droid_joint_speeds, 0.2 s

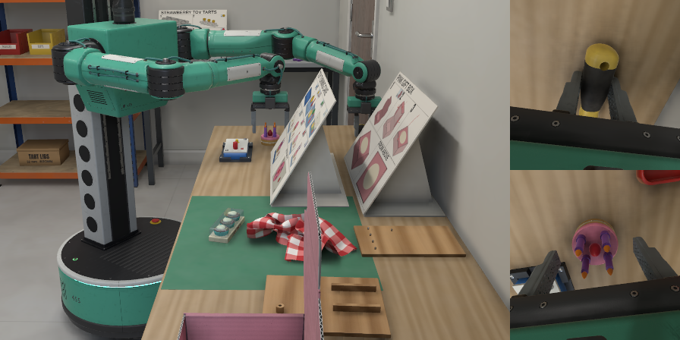R joints 89 0 -89 77 88 -91 -48, 577 124 48, 0 -1 -100, 81 58 0, 92. L joints 93 30 -106 45 102 -81 138, 790 363 13, -1 0 -100, 83 56 0, 32. Torso joints 468. Base. Camera 1679 -1422 582, -57 75 -34, 80 60 -1

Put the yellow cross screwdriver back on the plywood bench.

[0.00, -0.01, 0.00, -0.01, 0.00, 0.00, 0.00, 0.16, 0.00, 0.00, 0.00, -0.01, 0.00, 0.00, -0.01, 1.00, -0.003, 0.000, 0.000, 0.00]
